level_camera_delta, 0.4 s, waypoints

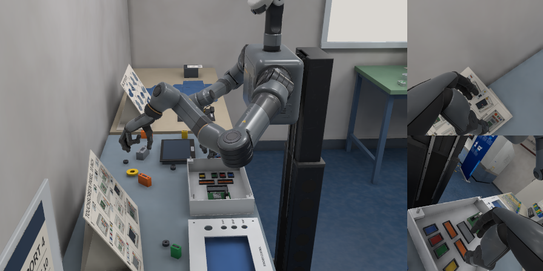R 24 799 1610, 0 100 -5, 46 -5 -89, 38, tips 17 20 123, 26 74 124, 6 74 125, -13 40 66. L -229 650 1358, 1 100 0, 99 -1 12, 56, tips 17 -9 124, 27 -81 125, 6 -82 125, -13 -40 67. Base. Camera 928, 0 41 91, 100 -1 0

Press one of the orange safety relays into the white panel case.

R451501566500559500501t500500500i500500500m500500500r500500499 L496573575499462501482t501486498i499511499m500511499r500500499 B500500500
